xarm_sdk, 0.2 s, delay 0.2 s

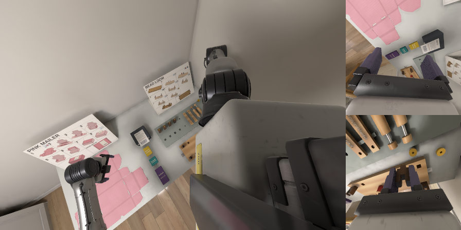R -99 -373 101, 0 0 -100, -90 -45 0, 27. L 497 4 328, 0 0 -100, 0 -100 0, 94. Base. Head -86 69. Camera 164 -56 975, 2 -36 -93, -100 -7 0
right.set_servo_cartesian([-99.4, -372.8, 101.2, -180.0, -0.1, -63.5])
right.set_gripper_position(246)
left.set_servo_cartesian([497.3, 4.3, 328.3, 180.0, 0.0, 0.0])
left.set_gripper_position(850)
base.move(0.0, 0.0, 0.0)
head.move(-86.0, 68.8)

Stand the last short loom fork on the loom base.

right.set_servo_cartesian([-157.4, -359.7, 75.0, -180.3, 0.1, -51.2])
right.set_gripper_position(11)
left.set_servo_cartesian([497.4, 4.3, 328.3, 180.0, 0.0, 0.0])
